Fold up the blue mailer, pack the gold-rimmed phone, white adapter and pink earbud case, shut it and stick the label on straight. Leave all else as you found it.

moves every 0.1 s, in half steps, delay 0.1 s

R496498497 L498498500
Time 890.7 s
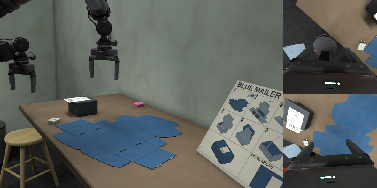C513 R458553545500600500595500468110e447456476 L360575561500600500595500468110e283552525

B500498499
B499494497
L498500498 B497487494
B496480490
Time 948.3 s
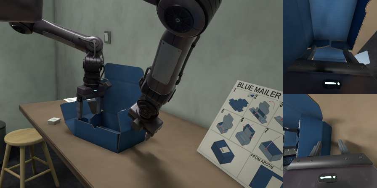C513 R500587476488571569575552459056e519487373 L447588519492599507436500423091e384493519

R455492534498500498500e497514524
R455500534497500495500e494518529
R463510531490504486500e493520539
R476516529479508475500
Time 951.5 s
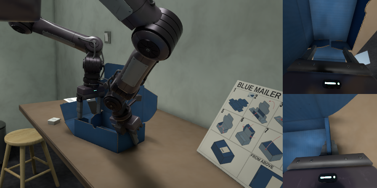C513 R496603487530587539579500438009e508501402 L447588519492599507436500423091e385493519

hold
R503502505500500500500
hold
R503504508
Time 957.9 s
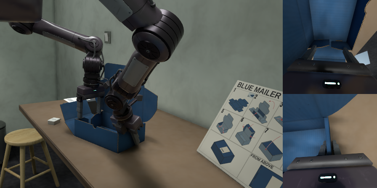C513 R496602487529588538579500438019e509501400 L447588519492599507436500423091e384493519

R507528491
R506532489e497504508
R506538487
R508542487
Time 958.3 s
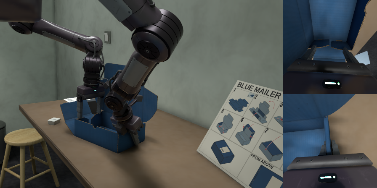C513 R496603487529588538579501438014e508501400 L447588519492599507436500423091e384493519

R508544487
R508546487 L494524499
hold
R510546487
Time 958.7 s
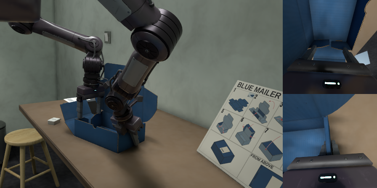C513 R496603487528588538579501438014e508501401 L447588519492599507436500423091e385493519

hold
hold
hold
R505530495505498491494 L494514499504496503465
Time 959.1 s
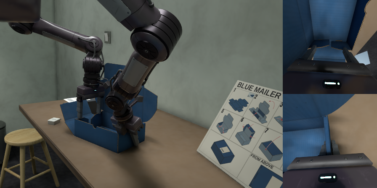C513 R496604487528589537579501438014e508502401 L447588519492599507436500423091e385493519

R502518500 L496500499510490499500
R499510504 L496480497521482495500
R502506502 L501458496528474490500
L499450494527470481500
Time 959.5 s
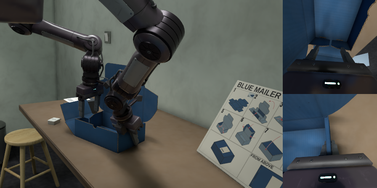C513 R496603487529588538579500439010e509502400 L447585519493598517445510417066e383493519

R500508498505500497500 L495454491522466475500
L491458491518462472500
L493460493516462472500
L490466497510462471500
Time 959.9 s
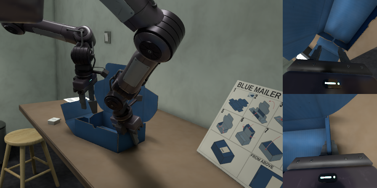C513 R496603487529588538579500439009e509501400 L446574518505595532473532409056e375493520

L484472502506462471500
L474478511498462469500
L469486518490464468500
L462494525484466470500
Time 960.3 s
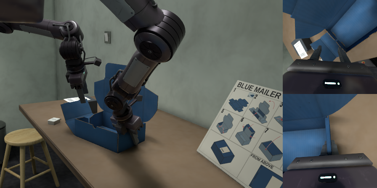C513 R496603487529588538579500439009e509501400 L441569519516592537508536407056e363493521

L460498529482468469500
L459498531480468467500
L460498529480468467500
L461496531480470467500
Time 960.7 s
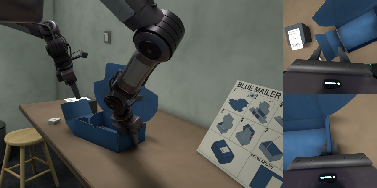C513 R496603487529588538579500439009e509501400 L432568526529591530539517409056e341485520

L461496531480470467500
L461496531480468467500
L461498531480468467500
L463508531478470467500
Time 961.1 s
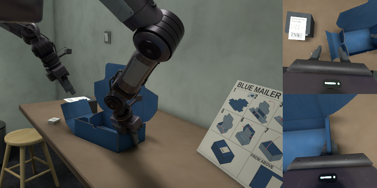C513 R496603487529588538579500439009e509501400 L424567533545586525561492421056e325474515

L468524526476474468500
L484554514476486470500
L500582502477498475500e524546503
L509596493479506479500
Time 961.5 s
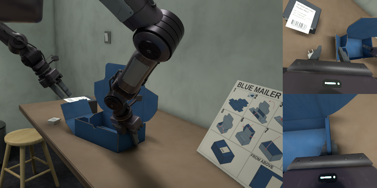C513 R496603487529588538579500439009e509501400 L418576538560578518566463435056e320470512

L518590488482508481500
L530562472487506488500
L544528462495502495500
L544504462
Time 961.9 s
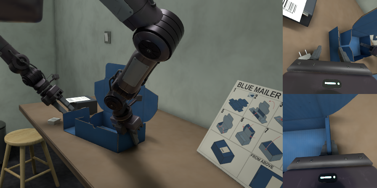C513 R496603487530588538579500439009e509501400 L423591535571571506558447438056e327484512

L539492465
L539484467
L541482469
L541480467
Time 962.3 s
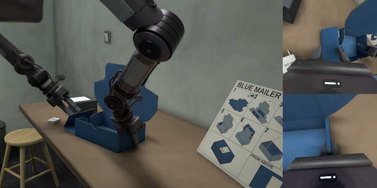C513 R496603487529588538579500439009e509501400 L432590528570571506558448438056e330487512

L543480467
L543484466
L543486466e522512505
L546496460500500502500
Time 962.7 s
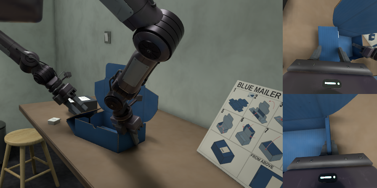C513 R496603487530588538579500439009e509501400 L440585522569572507559449437056e332489512

L550512458501500506500
L547526464508498517500
L542540473514494528500
L539550483518492533500
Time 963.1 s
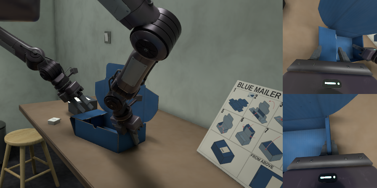C513 R497603487530588537579499438009e508501401 L446583518560578518567463436056e337491513

L536556491517490535500
R506504503500500500500 L504502503496502497500
hold
L495504505490504486500
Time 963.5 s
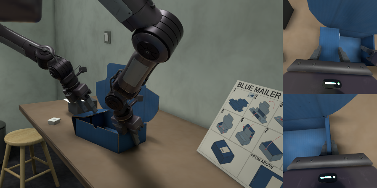C513 R497603487529588536578500437010e508502400 L448583518548583528574479435056e344497513

hold
hold
hold
hold
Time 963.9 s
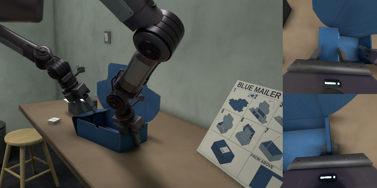C513 R498603487530588536578499438009e509501400 L449583518551582525572475436056e342495513

L490504503500502502536
L482506512499504506500
L480506515
L480504515
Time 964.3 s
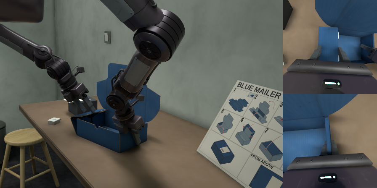C513 R498603487530588536578499438009e509501400 L446584520549584524572477434056e341494514

L485502510
L496502501498500498500
L504510499490504486500
L506516499481508475500
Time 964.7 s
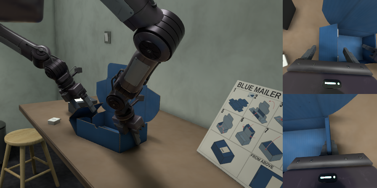C513 R498603487530588536578499438009e509501400 L444585521551583522571474434092e339493514

L506518499474512466500e492498497
L509520495475512464500e501504496
L511512495483508475500
hold
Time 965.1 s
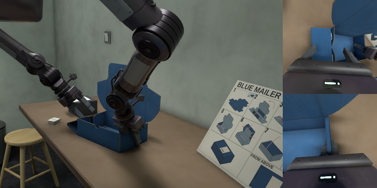C513 R498603487530588536578499437009e508501400 L444589523569572506558449436093e337492513

hold
hold
hold
hold
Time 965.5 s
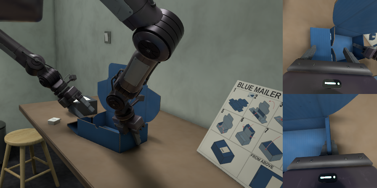C513 R498603487530588536578499437009e508501400 L444589523570571505557448436093e337492513

hold
R492506499506498497500 L505486491498502498467
R494510499510498497500 L501470494
R492512497508498497500 L492452501500500500500
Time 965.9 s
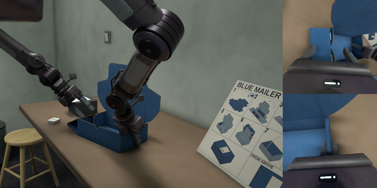C513 R498603487531588537578499437010e509501400 L445587522570571505557448436092e336492513

L482436512502500502500
L466432524503500505500
L453438534505498507500
L439462546505498507500
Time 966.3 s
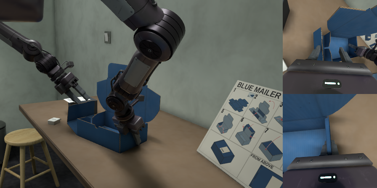C513 R498603487530587538578500437009e509501400 L439574526568573506558451435060e330483514

L430492555503500506500
L439526550502500502500
L457550536500500498500
L482572512497502494500
